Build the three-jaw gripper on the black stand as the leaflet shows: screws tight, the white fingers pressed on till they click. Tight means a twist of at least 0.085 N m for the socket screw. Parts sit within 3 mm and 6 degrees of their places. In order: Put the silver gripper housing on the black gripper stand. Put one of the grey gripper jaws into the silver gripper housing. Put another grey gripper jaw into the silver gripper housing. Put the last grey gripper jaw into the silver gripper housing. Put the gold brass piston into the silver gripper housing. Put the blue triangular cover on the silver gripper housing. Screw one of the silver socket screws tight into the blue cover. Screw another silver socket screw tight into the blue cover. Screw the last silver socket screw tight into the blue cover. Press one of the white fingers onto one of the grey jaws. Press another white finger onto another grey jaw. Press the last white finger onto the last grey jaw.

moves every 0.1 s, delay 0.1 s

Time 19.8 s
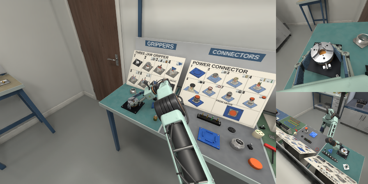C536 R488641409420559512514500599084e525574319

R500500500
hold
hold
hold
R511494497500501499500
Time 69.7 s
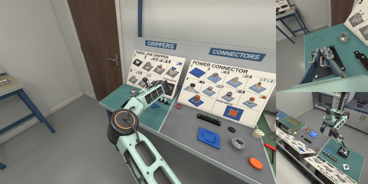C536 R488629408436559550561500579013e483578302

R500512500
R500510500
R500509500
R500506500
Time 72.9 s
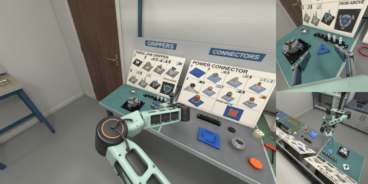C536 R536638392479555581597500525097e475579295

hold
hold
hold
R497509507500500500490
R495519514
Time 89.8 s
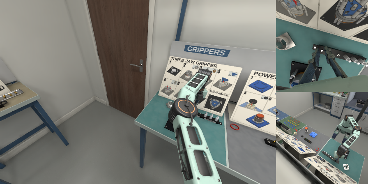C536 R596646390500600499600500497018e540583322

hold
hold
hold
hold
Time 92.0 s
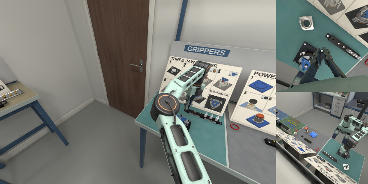C536 R581631380500600501595499531009e520574318

R471489481498481500500e469492487
R472491481498482500500e470494486
R473495483499483500500e472494486
R475498484499484500500e474495486
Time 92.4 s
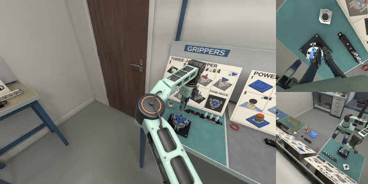C536 R568627371500600501583499556009e505570312

R482505489499488500500
R489512493499493500500
R495510497499497500500
hold
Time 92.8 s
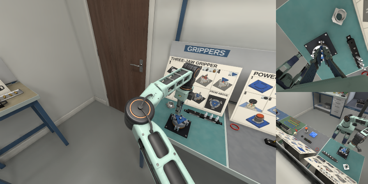C536 R561630367501600500573500568009e496569308

R500500500
hold
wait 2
R500503500501500501500
R499507500
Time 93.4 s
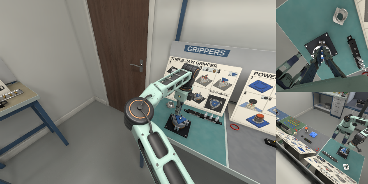C536 R561630367501600500573500568009e496570308

R499508500
R499506500
R500503500
hold
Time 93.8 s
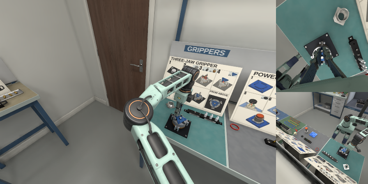C536 R561633367500600501573500568009e495570308

hold
R500502500
R500503500
R500503500
R500503501500502500500
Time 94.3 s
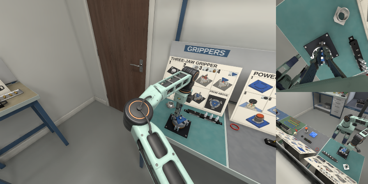C536 R561634367500600501573500568009e495571308

R499502501500514500500
R499502500500529500500e499508502
R499502500500542501500
R499502500501550501500e499511503
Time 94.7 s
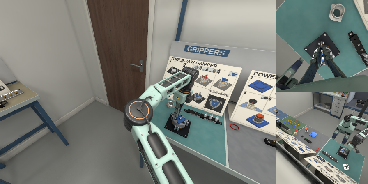C536 R561634367500600500586500551009e495572308

R499502500501554501500
R499502500500555500500
R499502500500555501500e499512503
R498502500500554501500
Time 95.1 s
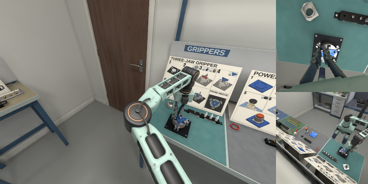C536 R561634367500600501597500475009e495575309

R498502500500555501500
R498503500500554501500e499508501
R498502500500555501500
R498502501500554501500e499496498
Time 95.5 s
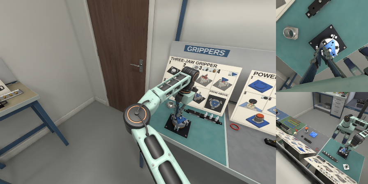C536 R561634367500600501548501412009e495579310

R498502501501555501500
R498502501501555501500
R498502501501555501500
R498502501501555501500
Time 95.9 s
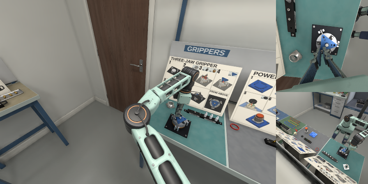C536 R561634367500600500470500405009e495579310

R498502501501554501500e500496499
R499502501501555501500
R499502502501554501500
R499502502501555501500
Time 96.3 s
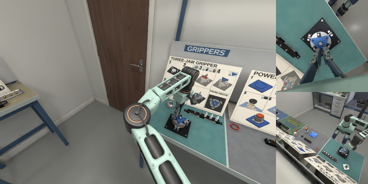C536 R561634367500600500410500457009e495578310

R499502502501555501500e500508502
R499502502501553501500
R499502502501547500500
R500502502501537500500e500508502
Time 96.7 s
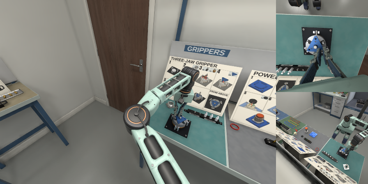C536 R561634367500600500407500536009e495580311

R500502502501521501500
hold
R500502502500502500500
hold
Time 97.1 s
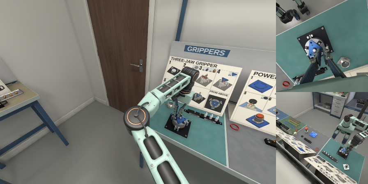C536 R561634367499600500425499566009e495582311

hold
R500502501501500500514
R500502501501500500506
hold
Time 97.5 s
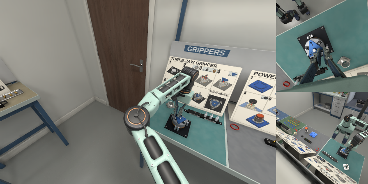C536 R561634367500600500425500567010e495582311

hold
hold
R500502501
R500502500
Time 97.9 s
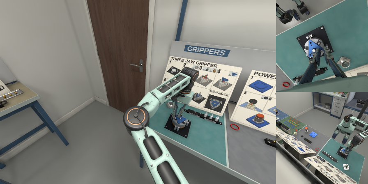C536 R561635367500600500425499567015e495583311

hold
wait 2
R500501500
R501500499500497500500
R501499499500485500500
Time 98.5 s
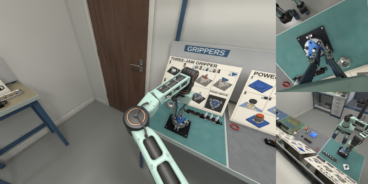C536 R561635367500600501425499566015e495583311

R500499500500471500500
R500499500500458500500
R500500500499450500500e500497499
R500500500499447499500
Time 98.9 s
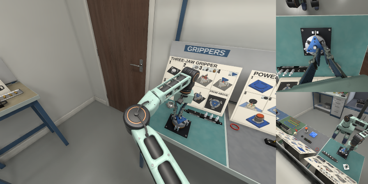C536 R561635367499600501403499523015e495580310

R500500501500446499500
R500500500500446500500
R500500500499445500500e500494498
R500500500500446499500
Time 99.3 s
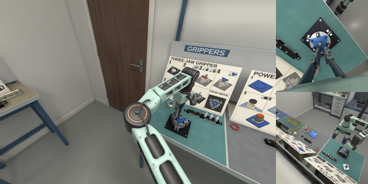C536 R561635367499600500417500444015e495577310

R499500500500446499500
R499500500500446499500e500493498
R500500501500447499500
R500500500499445499500
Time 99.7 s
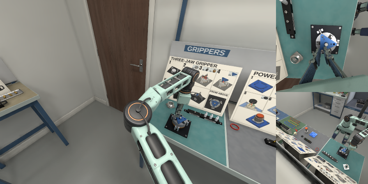C536 R561635367500600501483501401015e495574309

R500500500499445499500e501492498
R500500500500445500500
R500500500500446500500
R500499500500446499500e502490497
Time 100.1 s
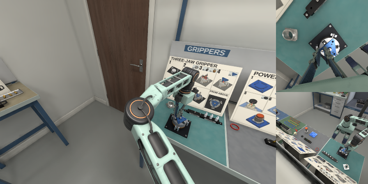C536 R561635367499600501561501421015e496570308

R500500500500446499500
R500500500500445499500
R501500500499447499500e503489497
R500500500499445499500
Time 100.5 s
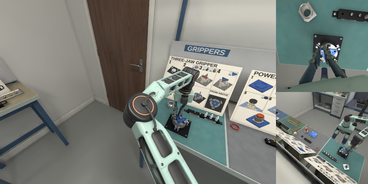C536 R561634367499600501600501490015e497564306

R500500501500446500500e504488496
R500500500500446500500
R500500500500446499500
R500500500500446499500e505487496
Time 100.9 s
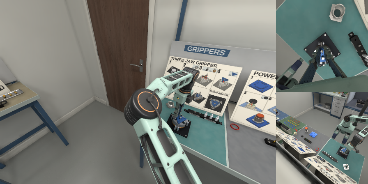C536 R561635367499600501575500566015e499559305

R500500500500446499500
R500500500499447499500
R500500500499447499500e509487496
R501500500500454500500
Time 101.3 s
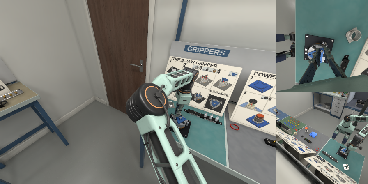C536 R560635367500600500504500600015e502553302

R500500500500463500500
R500500500500480500500
R500500501500493500500
R500500500
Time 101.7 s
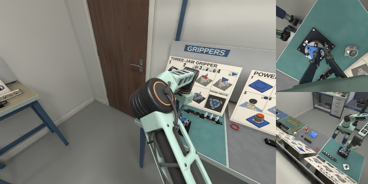C536 R560635367499600501460499592015e505548301

R500500500500501500485
hold
hold
hold
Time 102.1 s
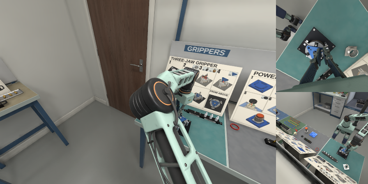C536 R560635367499600501460499592009e505548301

hold
hold
R500500501500502500500
R500500501500514500500e495507503
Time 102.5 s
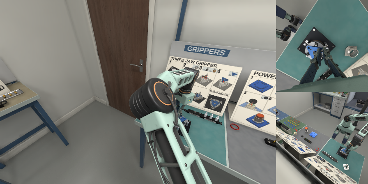C536 R560635367499600500461499592008e505548301

R500500501500529500500
R499500501500542500500
R499500501501551500500e491514504
R499500501501554500500
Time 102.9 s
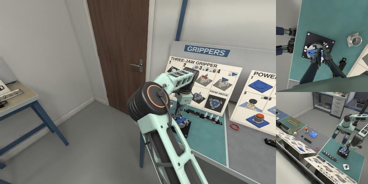C536 R560635367500600500509500600008e502552302

R499500501501554501500e492515505
R499500501501555501500
R499500501501554500500
R499499501500554500500e494515504
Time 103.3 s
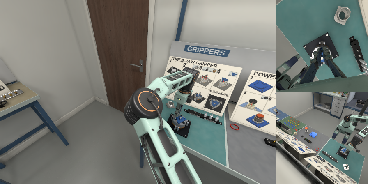C536 R561635367500600500579500562008e499558304

R500499501501554501500
R500499501501553501500
R500500501501553500500e496513504
R499500501500555500500
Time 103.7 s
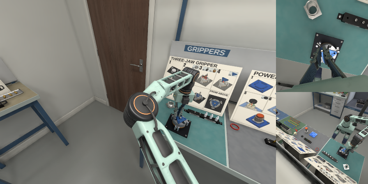C536 R561635367499600500599501486008e497564306

R499499501500555500500e497514504
R499499501501554501500
R500499501501554501500
R500499500501554500500e498510503
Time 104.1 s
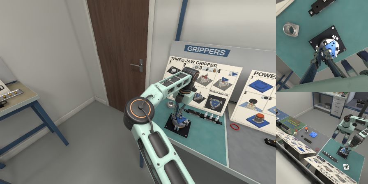C536 R561635367499600500557501418008e496569307

R500500500501555500500
R500500500501553500500e499512504
R500500500500554501500
R500500500500554501500
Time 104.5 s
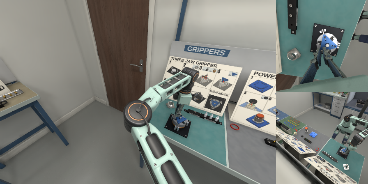C536 R561635367500600500478500402008e495574309

R500500500501554500500e499509502
R500500500501554500500
R500500500500554500500
R500500500501555501500e500508502
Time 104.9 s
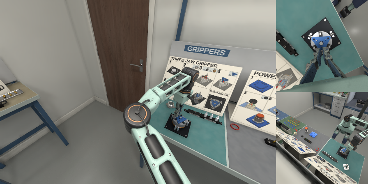C536 R561635367500600500415500448008e495577310

R500500499501555501500
R500500499501555500500
R500500500500553500500e500507502
R500500500500546501500
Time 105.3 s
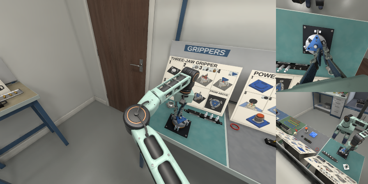C536 R561635367500600501404500527008e495580310

R500500500500538501500
R500500500501521500500
R500500500501507500500
hold
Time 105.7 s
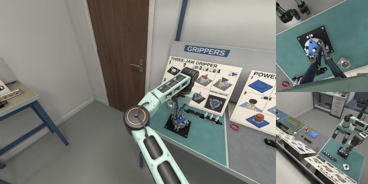C536 R561635367500600500425500566008e495582311

hold
R500500500500500500514
R500500500500500500506
hold
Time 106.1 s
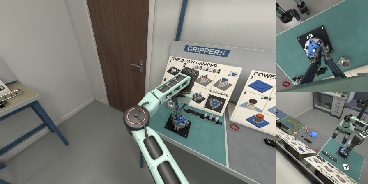C536 R561635367500600500425500566011e495582311

hold
R500500500500492500500
R500500500500478500500e500501500
R500500500500464500500
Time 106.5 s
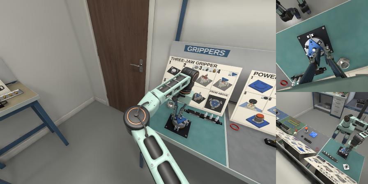C536 R561635367500600500419500559015e495582311

R500500500500453500500e499483495
R500500500500448500500
R500500500500446499500
R500500501500446499500
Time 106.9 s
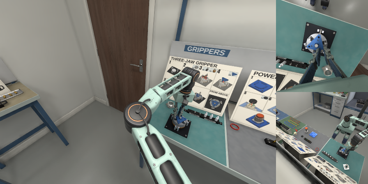C536 R561635367499600501400499492015e495576310

R500500500499446499500
R500500500499446499500e501492498
R500500500500445499500
R499500500500446500500
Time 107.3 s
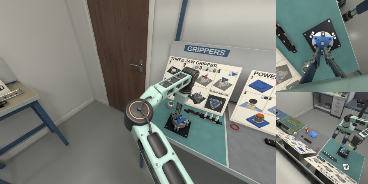C536 R561635367500600500437500422015e496572308

R500500500500446500500e501491497
R500500501500445499500
R500500500500445499500
R500500500499446499500
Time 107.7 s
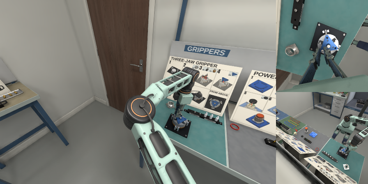C536 R561635367500600501514501401015e496567307

R501500500499446499500e503490497
R500500501500446500500
R500500500500446500500
R500500500500446499500e504487496
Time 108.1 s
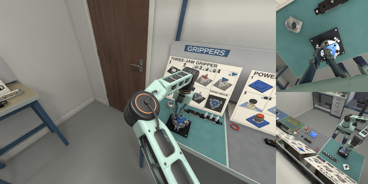C536 R561635367499600500582501442015e498562305

R500500500500445499500
R500500500500446499500
R501500500500446500500e507487496
R501500500500446499500
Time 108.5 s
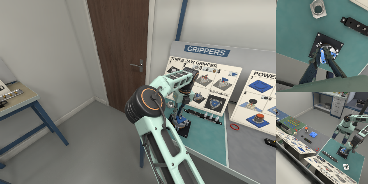C536 R560635367500600501598500521015e500556303

R500500501500446499500
R500500500499446499500
R500500500499446499500e509488496
R500500500500446500500
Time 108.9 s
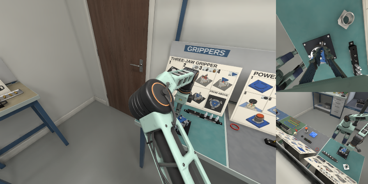C536 R560635367500600500552500586015e504549301

R500500500500447500500
R501500500500450500500e510489496
R500500500500458499500
R500500500500471499500
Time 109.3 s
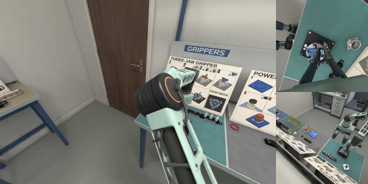C536 R560635367499600501478499598015e508544299

R500500500500486500500
hold
hold
R500500500500501500486
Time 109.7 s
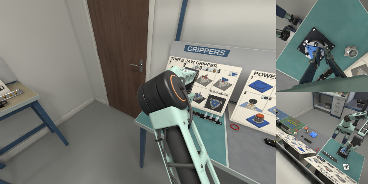C536 R560635367499600501460499591015e510542298

hold
hold
hold
hold
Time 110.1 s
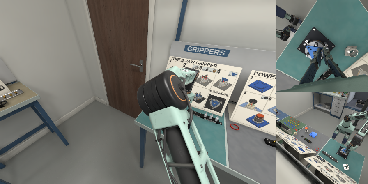C536 R560635367499600501460499592009e510542298

hold
R500500501500508500500
R500500501500522500500
R500500501500536500500
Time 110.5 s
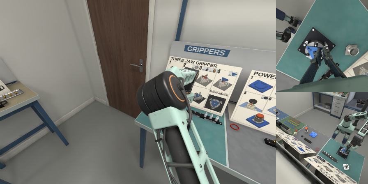C536 R560635367499600501469499595009e510543299

R499500501500547501500
R499500501501552501500e488515506
R499500501501554500500
R499500501500555500500
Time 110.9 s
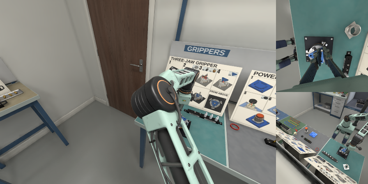C536 R561635367499600500537500593009e506547300

R499499502501555500500
R500499502501554500500e490516505
R500499502501555500500
R499499502501555501500
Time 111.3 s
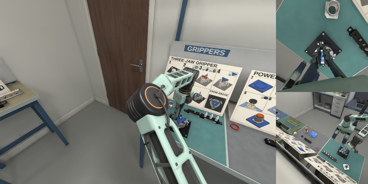C536 R561635367500600500593500536009e502553303

R499499502501554501500
R500499502501555500500e493516505
R500499502501555500500
R500499501501555500500
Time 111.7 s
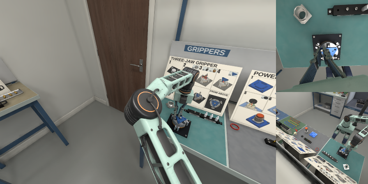C536 R561635367499600500590501456009e499559305

R500499501501554500500e495513504
R500499501501555500500
R500499501501554500500
R501499501501555500500e497513504
